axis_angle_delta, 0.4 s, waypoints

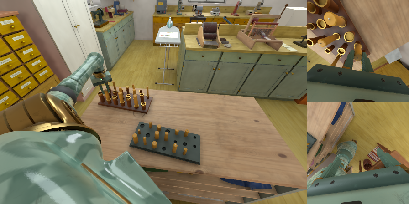R 328 -337 368, 0 1 -100, 0 -100 -1, 110. L 303 709 117, 0 0 -100, -97 23 0, 22. Base. Camera 94 57 614, 50 51 -70, 71 -70 0

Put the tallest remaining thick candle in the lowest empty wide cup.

right position: 0.1 0.1 0.0; rotation: -0.98 0.22 -0.01 0.5
left position: 0.0 -0.1 -0.3; rotation: -0.99 0.10 0.01 0.2; gripper: 0.0
base: 0.0 0.0 0.0
